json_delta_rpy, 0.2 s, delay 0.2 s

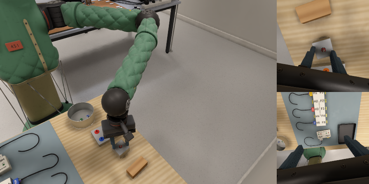R 684 -362 1106, 0 0 -100, 0 -100 0, 110. L 852 24 840, 8 -5 -100, -50 -87 0, 41. Camera 1161 -207 1461, -51 53 -68, 71 70 2

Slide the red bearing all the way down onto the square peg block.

{"left": {"position": {"x": -6.2, "y": -0.2, "z": 37.0}}}
